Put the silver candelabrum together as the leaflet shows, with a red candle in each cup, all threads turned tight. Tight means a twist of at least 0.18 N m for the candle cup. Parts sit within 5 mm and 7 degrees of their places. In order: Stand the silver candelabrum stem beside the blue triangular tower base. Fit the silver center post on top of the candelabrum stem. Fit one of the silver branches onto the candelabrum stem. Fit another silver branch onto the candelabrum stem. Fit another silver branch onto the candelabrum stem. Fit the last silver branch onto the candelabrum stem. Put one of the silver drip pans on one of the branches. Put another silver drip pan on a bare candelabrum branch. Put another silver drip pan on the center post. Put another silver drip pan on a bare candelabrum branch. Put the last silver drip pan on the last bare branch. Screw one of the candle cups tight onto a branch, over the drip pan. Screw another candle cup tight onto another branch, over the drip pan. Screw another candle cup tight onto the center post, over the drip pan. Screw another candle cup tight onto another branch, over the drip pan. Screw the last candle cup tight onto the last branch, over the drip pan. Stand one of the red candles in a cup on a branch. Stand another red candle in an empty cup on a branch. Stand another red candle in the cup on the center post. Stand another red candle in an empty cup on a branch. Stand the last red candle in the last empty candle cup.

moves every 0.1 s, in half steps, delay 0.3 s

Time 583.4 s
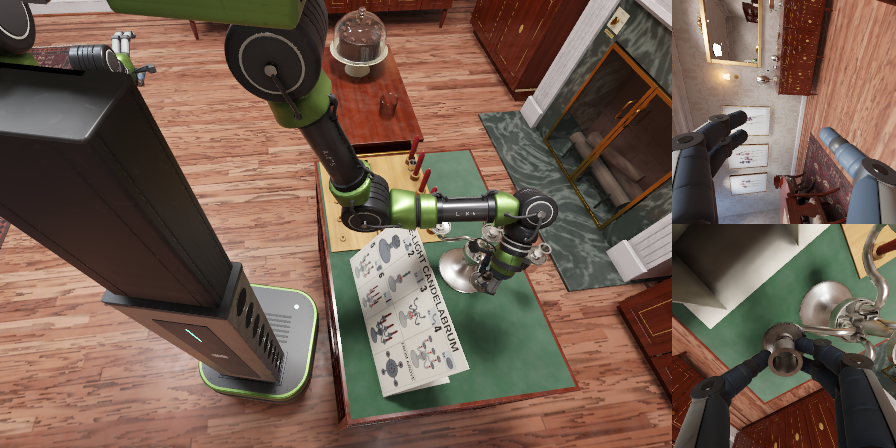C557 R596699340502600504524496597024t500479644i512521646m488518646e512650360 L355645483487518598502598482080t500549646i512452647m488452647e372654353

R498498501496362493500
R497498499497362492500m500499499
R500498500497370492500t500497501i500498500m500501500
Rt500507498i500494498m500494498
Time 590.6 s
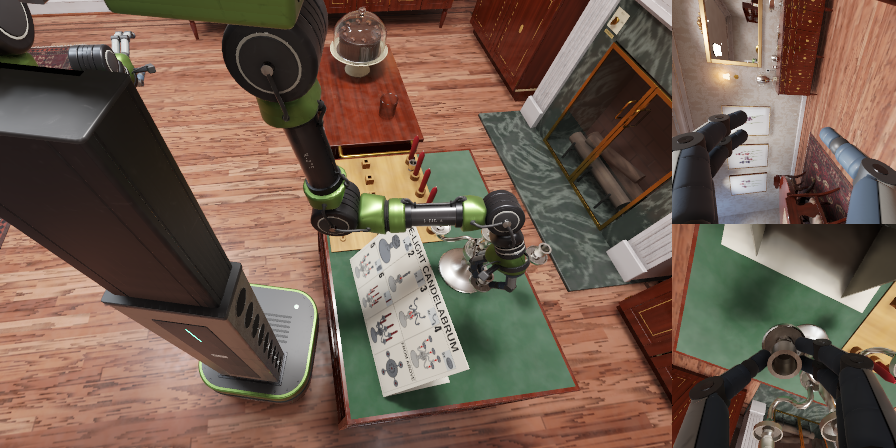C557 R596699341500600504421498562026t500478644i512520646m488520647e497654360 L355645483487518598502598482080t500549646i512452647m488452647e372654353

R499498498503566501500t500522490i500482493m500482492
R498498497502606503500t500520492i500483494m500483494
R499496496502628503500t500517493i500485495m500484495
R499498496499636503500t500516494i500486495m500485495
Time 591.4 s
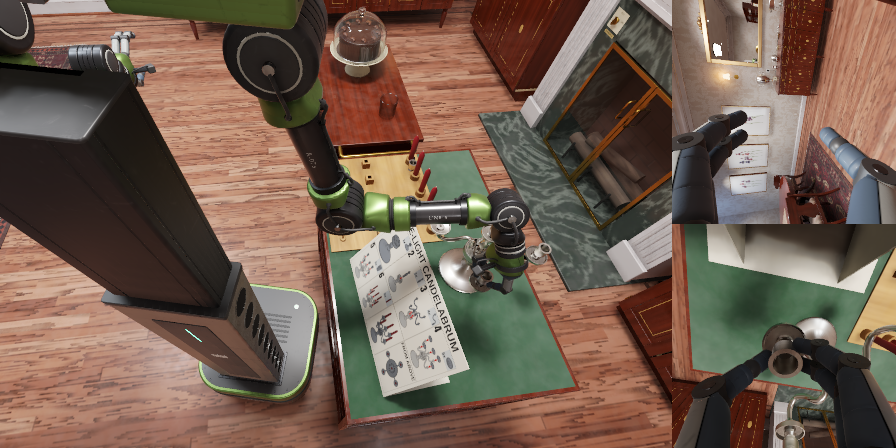C557 R596699340502600504472496596020t500481644i512517646m488517646e504653361 L355645483487518598502598482080t500549646i512452647m488452647e372654353

R498496497499560503500t500500499i500499500m500499500
R498498497499494503500t500499500i500501500m500501500
R496498498497434499500i500501500m500501500
R497498499498394497500
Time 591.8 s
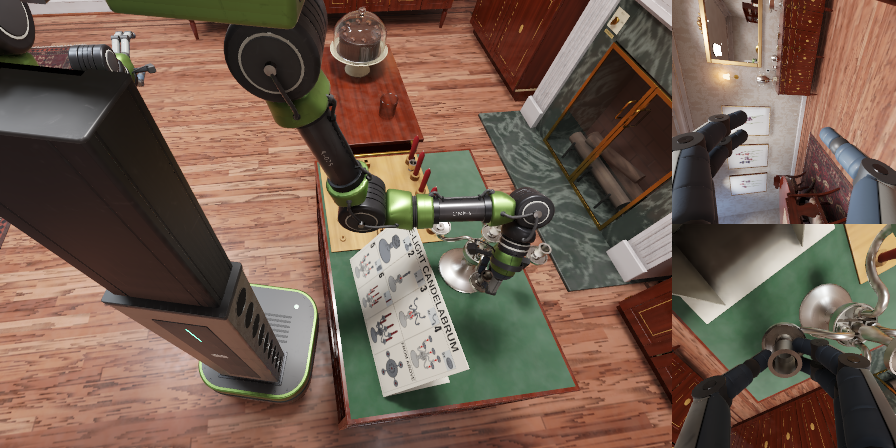C557 R596699340503600503535496594022t500480644i512518646m488518647e515649360 L355645483487518598502598482080t500549646i512452647m488452647e372654353

R497498499497372495500
R498498501497364495500
R500498500497362495500
R500498500496362493500t500501499
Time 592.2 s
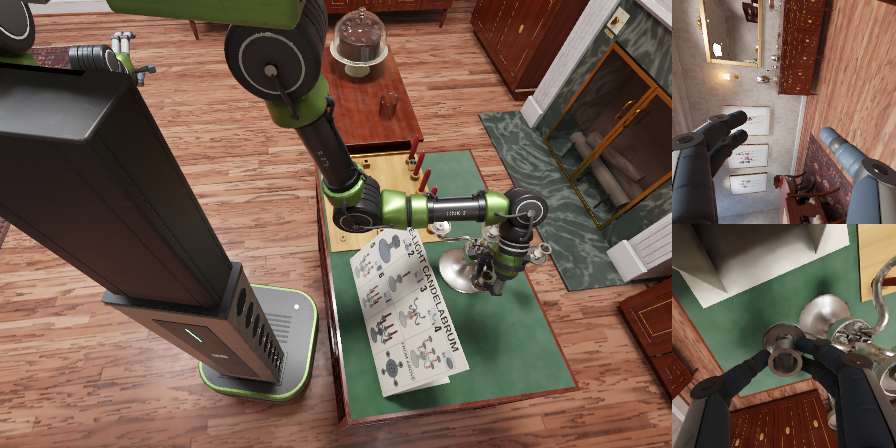C557 R596699340502600504489496599024t500478644i512520646m488519647e507652361 L355646483487518597502598482080t500549646i512452647m488452647e372654354

R500498500497362492500
R500496500497392492500t500502500i500497499m500496499
R501496497497442492500t500512497i500490497m500489496
R499498498499506496500t500521492i500483494m500482493
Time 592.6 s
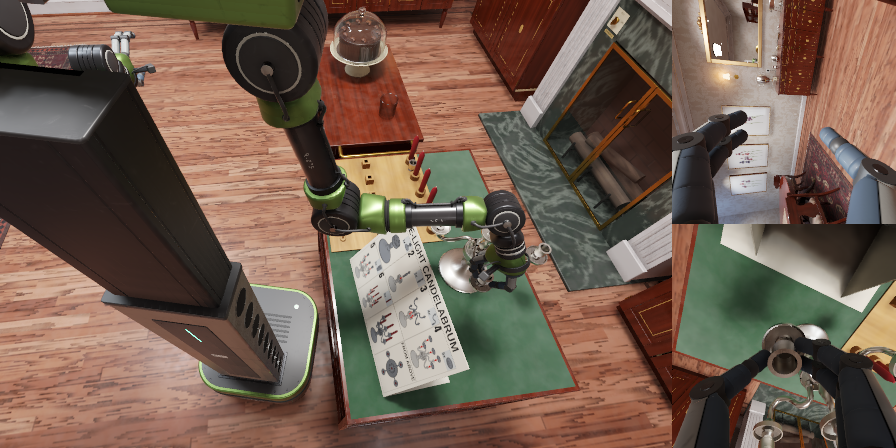C557 R596699341500600504421497562025t500478644i512520646m488519647e497654360 L355645483487518598502598482080t500549646i512452647m488452647e372654354

R498498497503566501500t500522490i500482493m500482492
R498498497502606503500t500519492i500483494m500483494
R499496496502628503500t500516494i500486495m500485495
R499498496501636504500t500515495m500486495
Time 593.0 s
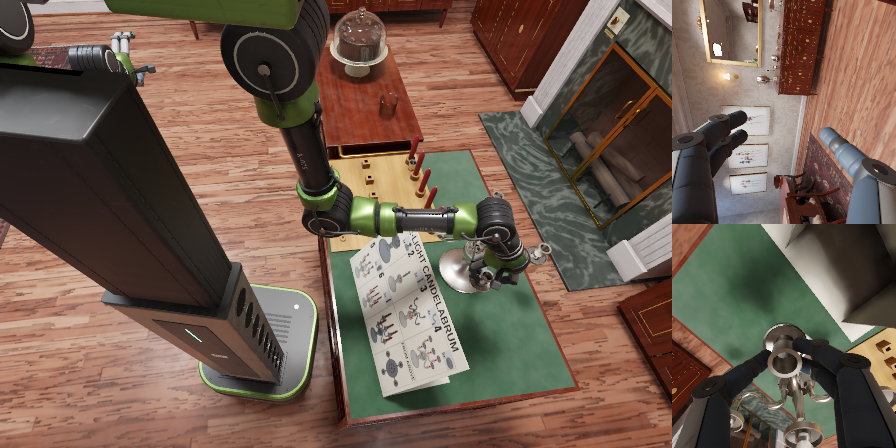C557 R596699341501600504415499552020t500481644i512517646m488517646e496655360 L355645483487518598502598482080t500549646i512452647m488452647e372654353

R499496496501638504500t500513495i500488496
R498496497501640504500t500512496i500489497m500487496
R498498497501640504500i500490497m500488496
R498496497501610504500t500506498i500495498m500494498
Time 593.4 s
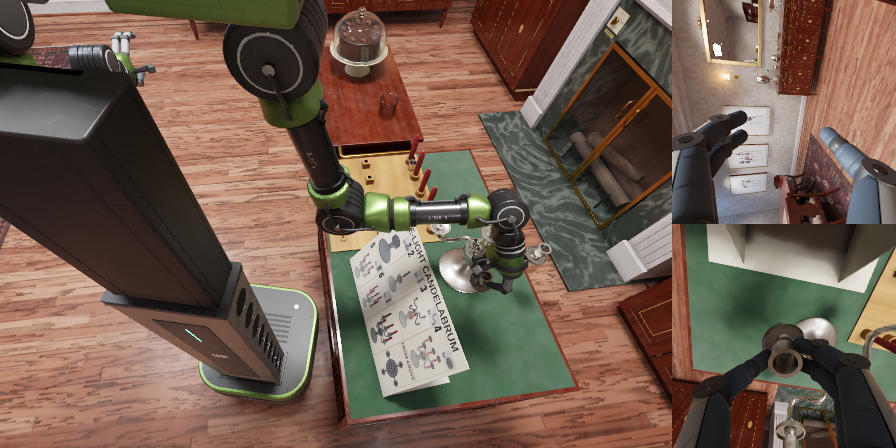C557 R596699340502600504472496596020t500481644i512517646m488517646e505652361 L355645483487518598502598482080t500549646i512452647m488452647e372654353

R498498497499560503500t500501500i500500499m500499500
R498498497498496501500t500499500i500502500m500501500
R499498498499436498500
R498498501498394497500
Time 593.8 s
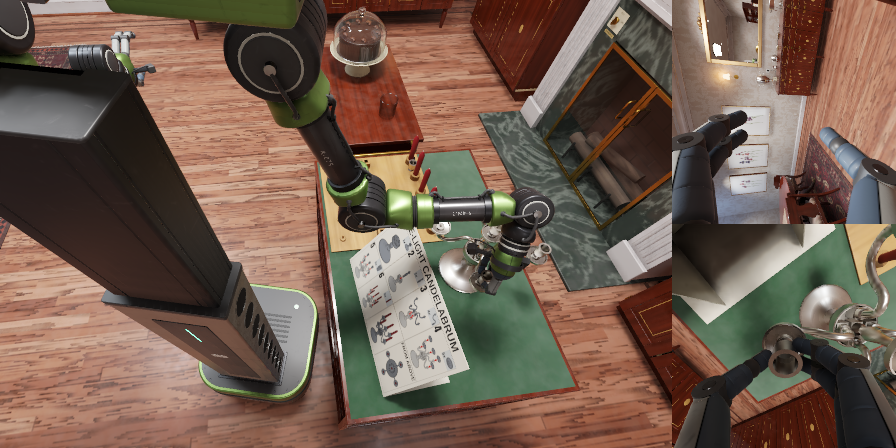C557 R596699340503600503535496594021t500480644i512517646m488520647e515649360 L355645483487518598502598482080t500549646i512452647m488452647e372654353

R498498501498372497500
R498498501497364495500m500499499
R500498500496362493500m500499499
R500498500496362493500
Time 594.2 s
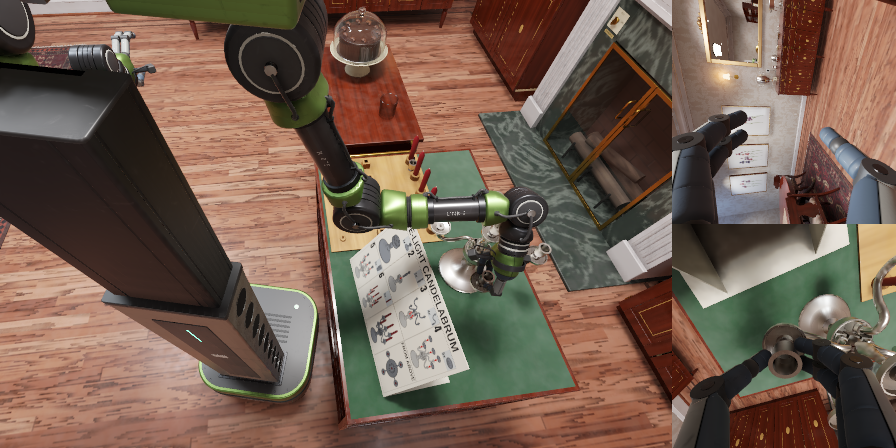C557 R596699340502600504489496599025t500478644i512519646m488520647e508652361 L355645483487518598502598482080t500549646i512452647m488452647e372654354

R498498501497364492500
R500496500497392492500t500502500i500498500m500497500
R502496499498442494500t500512496i500490497m500489497
R499498498501506497500t500522491i500482493m500483493
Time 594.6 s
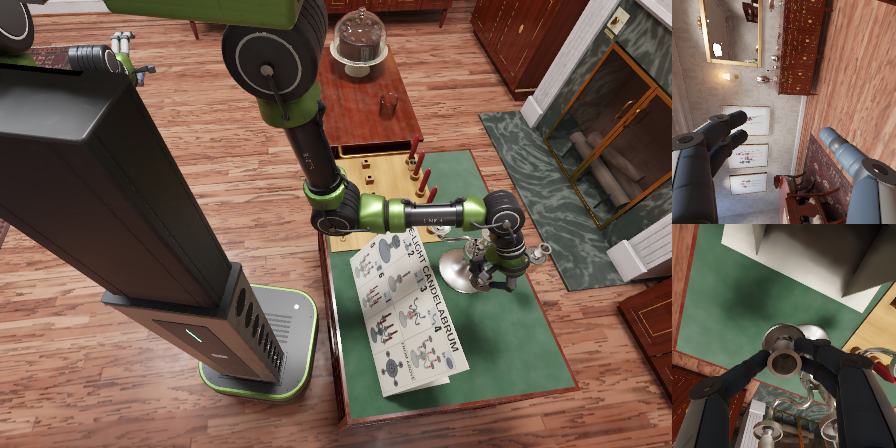C557 R596699341500600504421498562025t500478644i512520646m488519646e497654360 L355645483487518598502598482080t500549646i512452647m488452647e372654353

R498498497503566501500t500522490i500481493m500483493
R498498497502608503500t500520492i500483494
R499498496502628503500t500518493i500485495m500484494
R499498496499638503500t500517493i500487495m500484494
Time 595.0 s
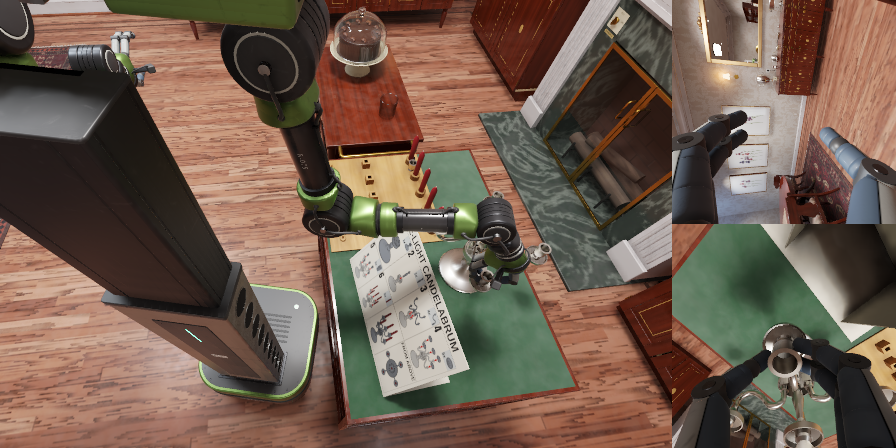C557 R596699341501600504415499552019t500481643i512517645m488517646e496655360 L355645483487518598502598482080t500549646i512452647m488452647e372654353

R499498496499640503500t500516494i500488496m500484494
R501500497501642504500t500515494i500492497
R501500497501642504500t500514495i500496499
R501498497499612506500t500507498i500501500m500490497
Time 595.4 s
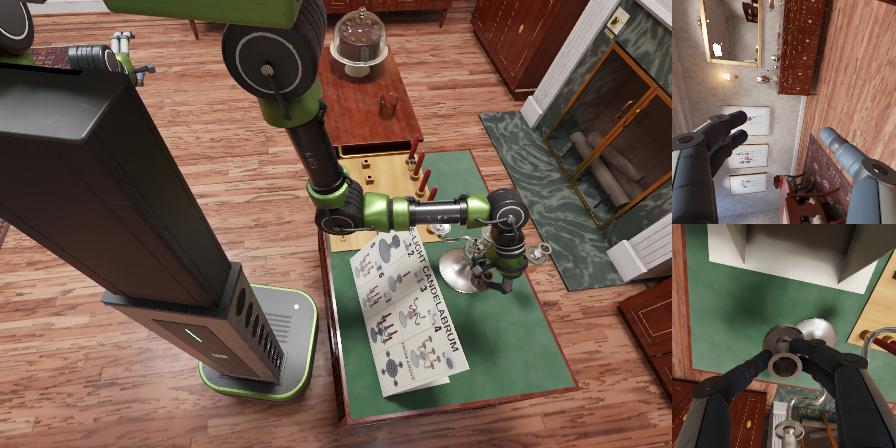C557 R595699340502600504471496596019t500481643i512512644m488519646e504653361 L355646483487518598502598482080t500549646i512452647m488452647e372654353

R503496498498562504500t500498500i500504501m500499500
R504496495498498501500t500496500i500505501m500499499
R502498496499438498500t500496500i500506501m500500499
R502498496498396497500i500506501
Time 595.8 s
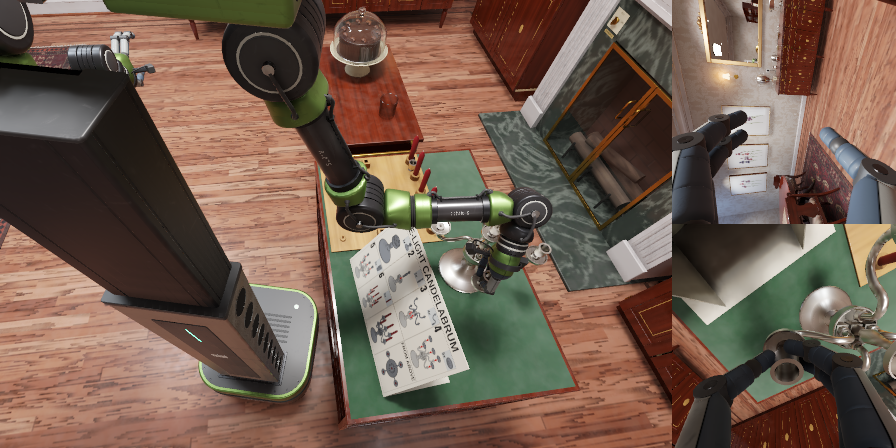C557 R595699341502600503534496594017t500482643i512509643m488522647e514649360 L355646483487518597502598482080t500549646i512452647m488452647e372654353

R502498499498374497500t500500501
R500498500497390495500t500501500i500503501
R499498498497430495500i500502501
R499498498498468497500i500501500
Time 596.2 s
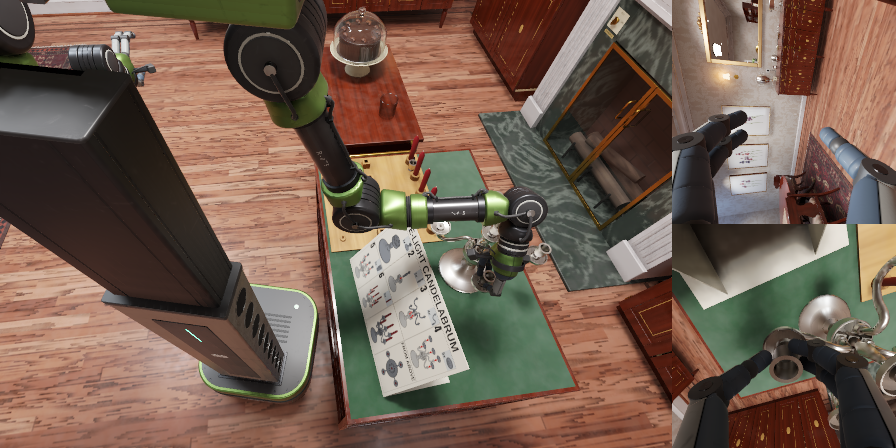C557 R596699340501600504489496599024t500478643i512514644m488522646e508652361 L355645483487518598502598482080t500549646i512452647m488452647e372654354

Rt500502500i500499500
Ri500499500
hold
Rt500497502i500504502m500499501
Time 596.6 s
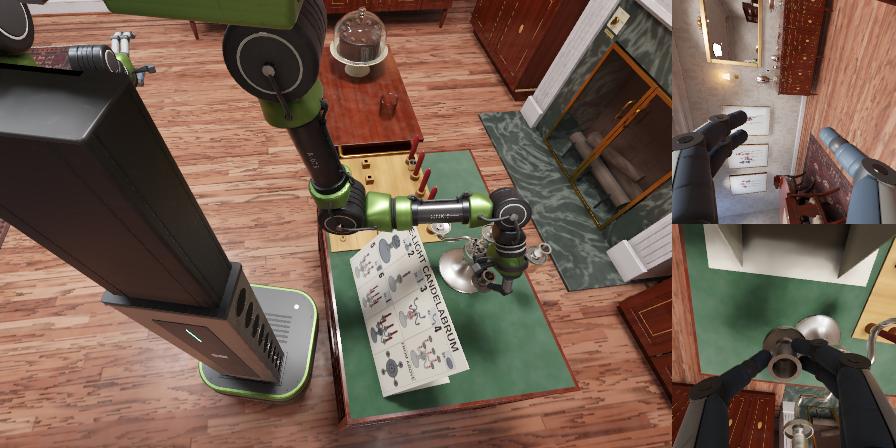C557 R596699340502600503460498591024t500478644i512516645m488522646e503653361 L355645483487518598502598482080t500549646i512452647m488452647e372654353

R503498501499500503500t500502500i500500501m500497500
R508498502499502506500t500509497i500495499m500492498
Rt500519493i500486495m500486495
R506498501499506503500t500521491i500483493m500484494
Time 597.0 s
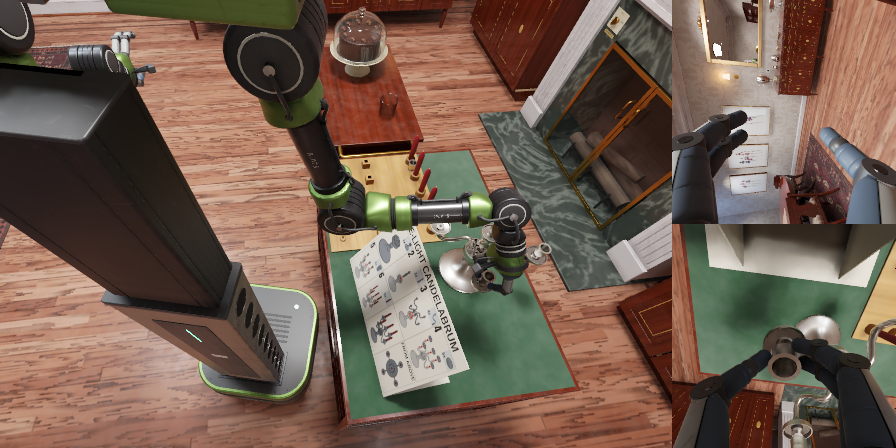C557 R596699340502600503460498591026t500477645i512518646m488522647e503653361 L355645483487518598502598482080t500549646i512452647m488452647e372654353

R500498500499526503500t500517493i500485494m500487495
R500498500499552503500t500520492i500482493m500484495
R500498500499574503500t500522490i500480492m500482493
R500498500498580501500i500480492
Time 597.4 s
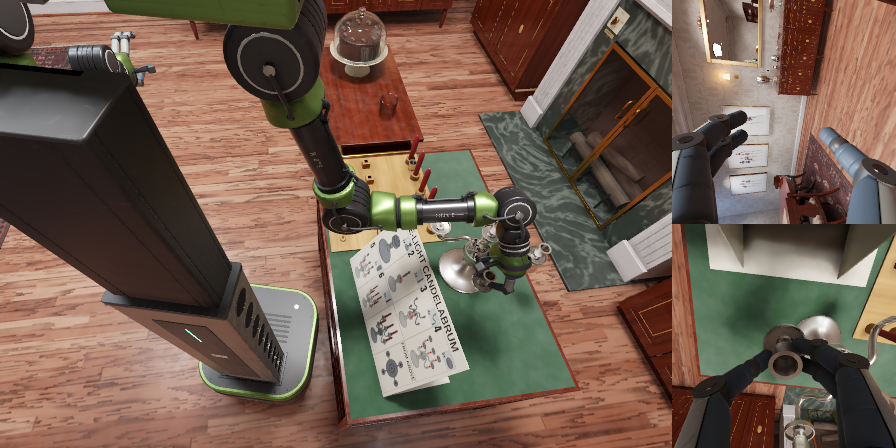C557 R597699340499600503464497593020t500481644i512516646m488519645e506652361 L355645483487518598502598482080t500549646i512452647m488452647e372654353

R501498497498562501500m500481493
R503498498t500522490i500484493m500480492
hold
hold
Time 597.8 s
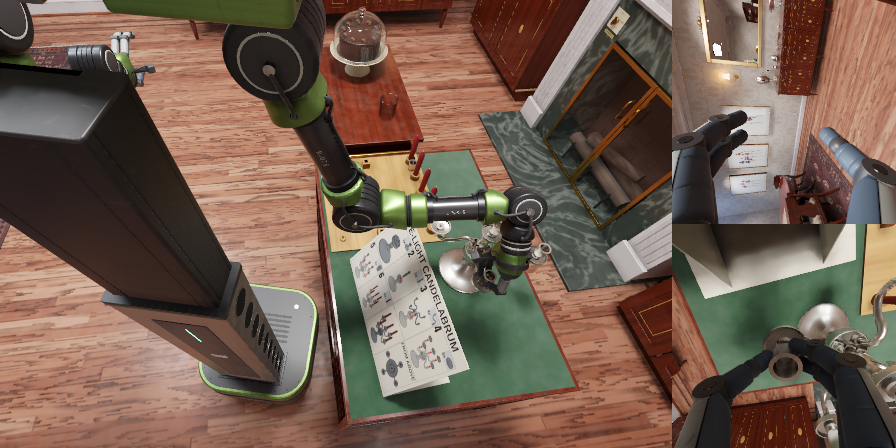C557 R596699340499600503502497600018t500481643i512512645m488520646e512650361 L354646483487518598502598482080t500549646i512452647m488452647e372654353

Ri500487494m500478492
hold
Rt500511496i500493498m500489497
Rt500499500i500499500m500499500
Rt500498500i500501500m500501500
Rt500498500i500503500m500502500
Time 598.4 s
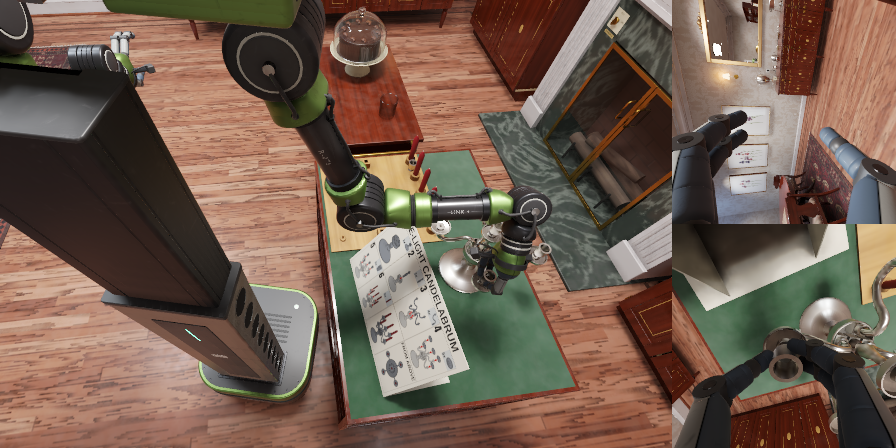C557 R596699340498600503507497600018t500482643i512512645m488520646e513650361 L354646483487518598502598482080t500549646i512452647m488452647e372654353

Rt500497500i500504500m500503500
Rt500493501i500512501m500506500
Rt500493501i500515500
Rt500495501i500515500
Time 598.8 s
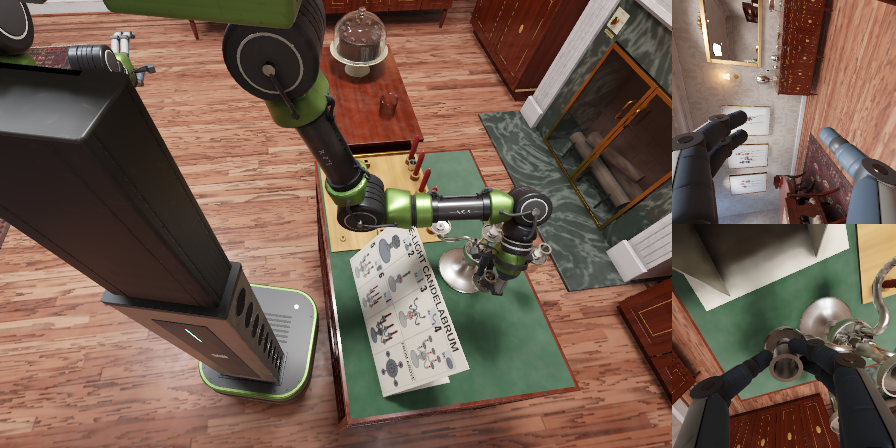C557 R596699340499600503508498600023t500479644i512515645m488523646e513650361 L355646483487518598502598482080t500549646i512452647m488452647e372654353

Rt500497501i500506500
Ri500501501
Ri500498501
hold
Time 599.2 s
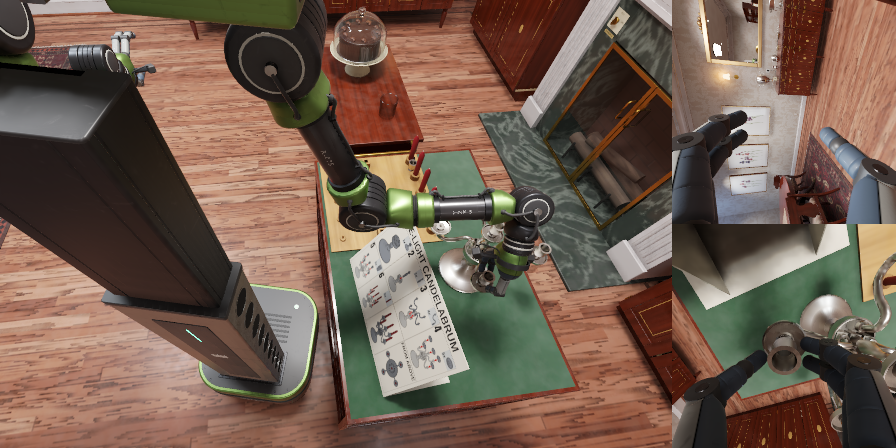C557 R597699340499600502508498600040t500472645i512530646m488528646e514649361 L355645483487518598502598482080t500549646i512452647m488452647e372654353

hold
hold
R497498499500492500500t500503500i500498500m500498500
R497498499502478499500t500510497i500492498m500493498
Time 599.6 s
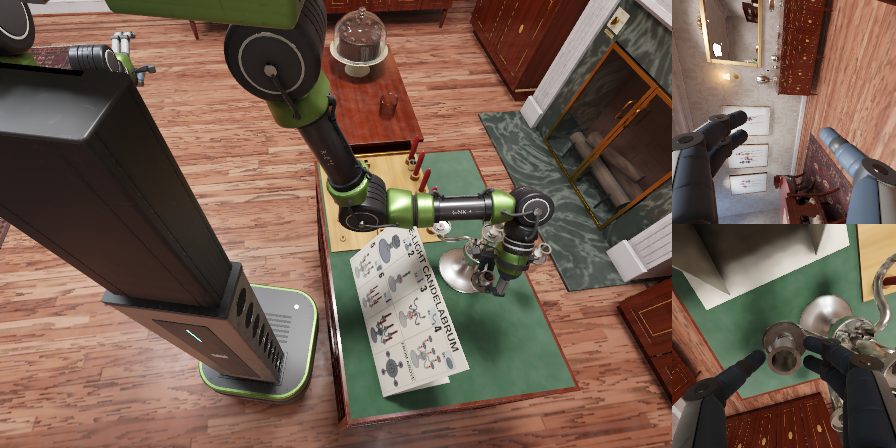C557 R597699340499600502509498600041t500471645i512529647m488528646e514649361 L355645483487518598502598482080t500549646i512452647m488452647e372654353

R498500501501442497500t500501500i500498500m500499500
R500498500501412497500t500509497i500491498m500492498
R499498498501422497500t500517494i500486496m500486496
Rt500520493i500484495m500484496
Rt500493503i500504501m500505502
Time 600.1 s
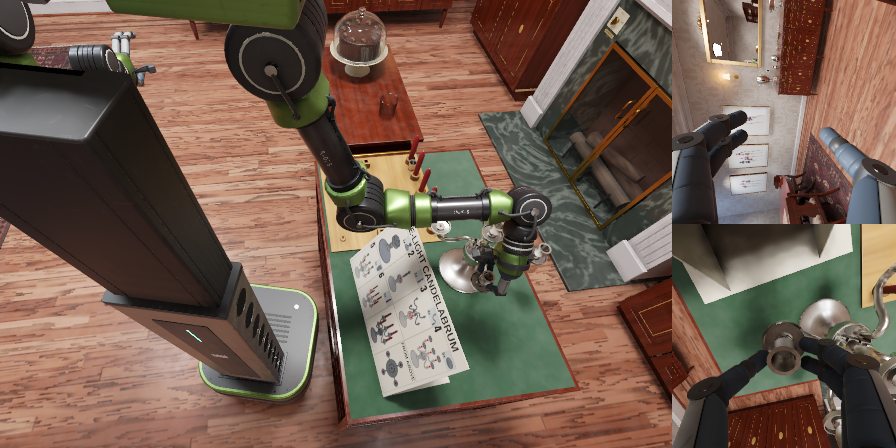C557 R597699340499600503490497599032t500476644i512524646m488525646e509651361 L355645483487518598502598482080t500549646i512452647m488452647e372654353

R499498498499494498500t500491504i500504502m500508503
Rt500490504i500504502m500508503
Rt500496501i500503501m500503501
R497498499t500500499i500500499
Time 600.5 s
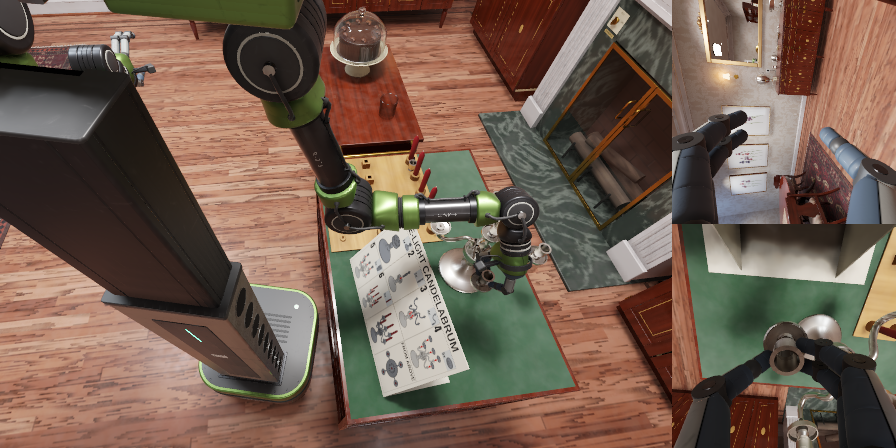C557 R597699340499600503463497593025t500479644i512522646m488520645e506652361 L355645483487518598502598482080t500549646i512452647m488452647e372654353

R494498499502500499500t500506498i500497499m500497499
R492500498503502498500t500512497i500491498m500492498
R492500498t500505500i500495500m500495500
Rt500503501i500500501m500496501
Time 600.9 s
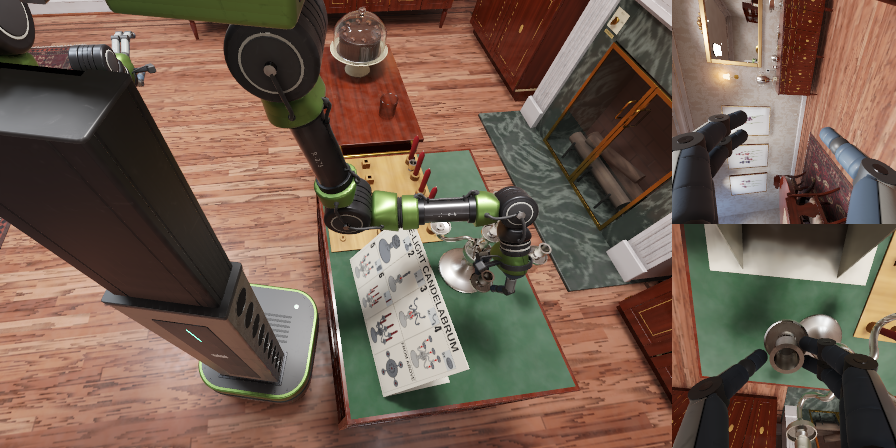C557 R597699340499600502462497593034t500474646i512525647m488525647e506652361 L355645483487518598502598482080t500549646i512452647m488452647e372654353

Rt500497501i500502500m500497501
Ri500501500m500495500
Rt500506499i500495499m500496499
Rt500515495i500488497m500490496
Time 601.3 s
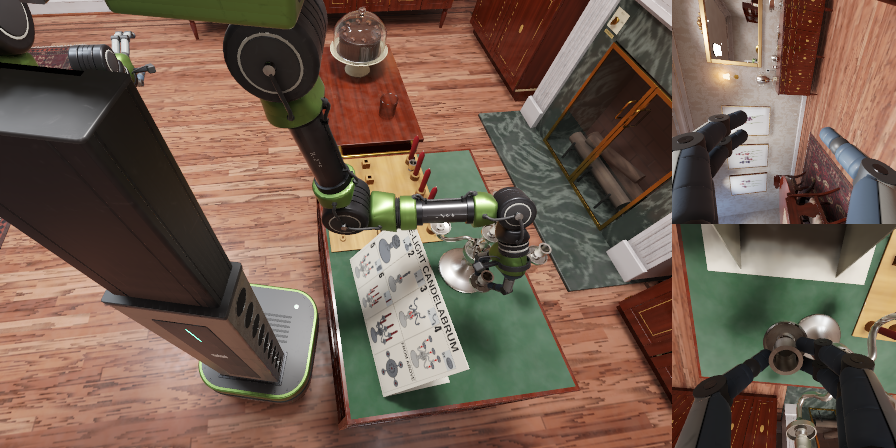C557 R597699340500600504463497593024t500479646i512522647m488519647e505652361 L355645483487518598502598482080t500549646i512452647m488452647e372654353

hold
Rt500513495i500490497m500489496
R496498498500514500500t500516494i500488496m500487495
R496498498500538500500t500518492i500486495m500485494
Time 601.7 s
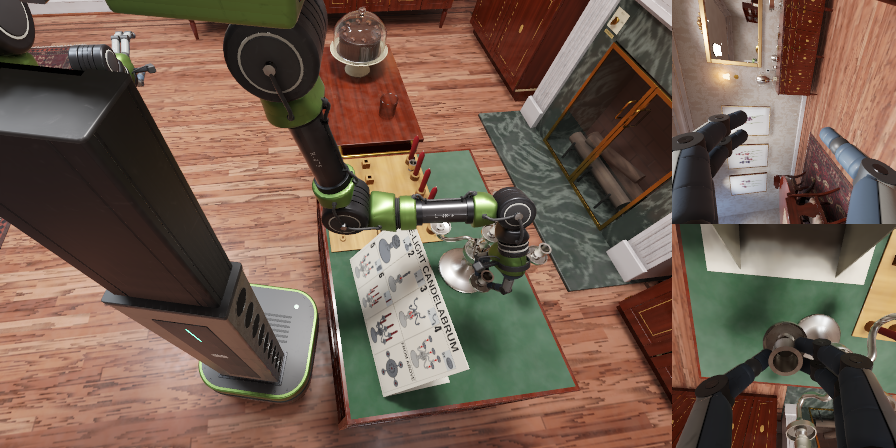C557 R597699340500600504463496593020t500481645i512520646m488517647e505652361 L355645483487518598502598482080t500549646i512452647m488452647e372654353

R496498498501560502500
R496498498499574503500t500520491i500484494m500482493
R498498497499566503500t500522490i500482493m500480492
R498500497498544501500t500524488i500480492m500478490
hold
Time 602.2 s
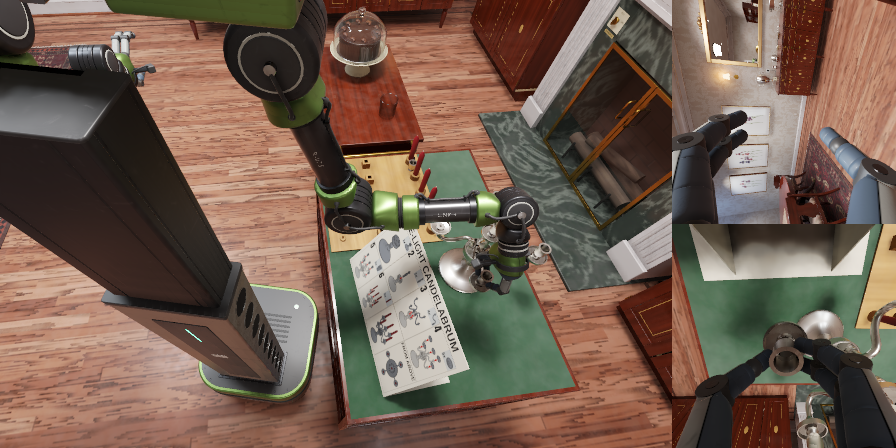C557 R596699340500600504484496599019t500482644i512520646m488517646e509651361 L355646483487518598502598482080t500549646i512452647m488452647e372654353

R499500498
Ri500479492m500479491
hold
Rt500518492i500483494m500485494
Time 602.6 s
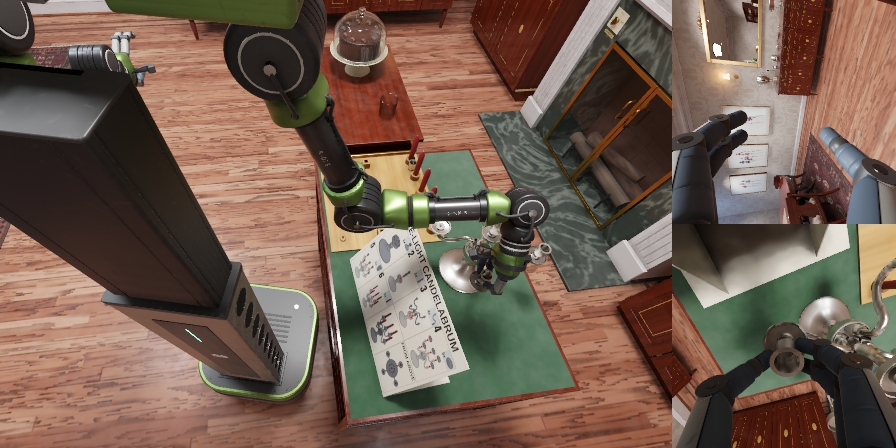C557 R596699340501600504507496600019t500483644i512520646m488517646e511650361 L355646483487518597502598482080t500549646i512452647m488452647e372654353

Rt500506498i500494498m500495498
Rt500499500i500501500m500501500
Rt500498500i500502500m500502500
Rt500497500i500503500m500503500
Rt500496500i500503500m500504500
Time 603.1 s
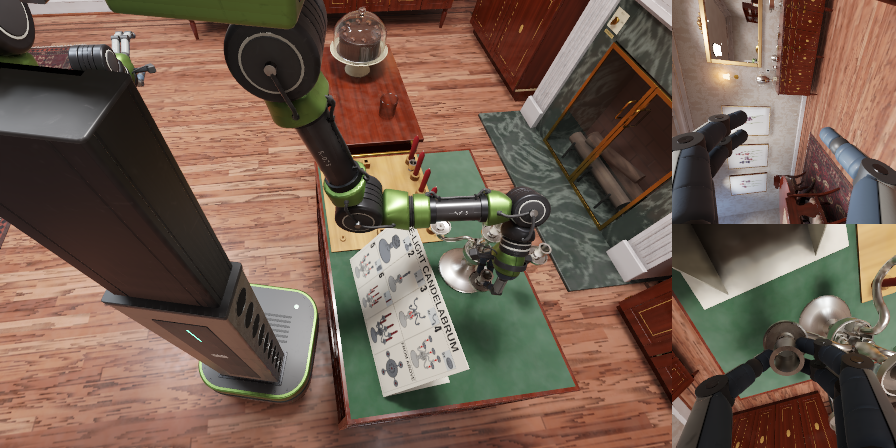C557 R596699340500600504508496600020t500482644i512521646m488517646e512650361 L355645483487518598502598482080t500549646i512452647m488452647e372654353

Rt500491500i500507500m500510500
Rt500492501i500504500m500508500
hold
hold
